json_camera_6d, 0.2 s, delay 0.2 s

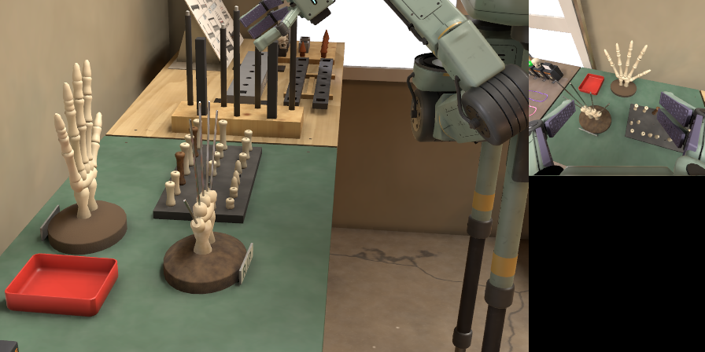R -23 -238 1319, -81 58 12, -15 -40 91, 120. Base. Camera 1491, 1 -92 -40
{"arm": {"position": [-0.023, -0.238, 1.319], "rotation": [-0.574, -0.710, -0.407, -0.148, -0.399, 0.905], "gripper": 0.120}, "base": [0.000, 0.000, 0.000]}

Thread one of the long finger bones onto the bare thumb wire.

{"arm": {"position": [-0.034, -0.233, 1.325], "rotation": [-0.579, -0.707, -0.405, -0.147, -0.399, 0.905], "gripper": 0.080}, "base": [0.000, 0.000, 0.001]}
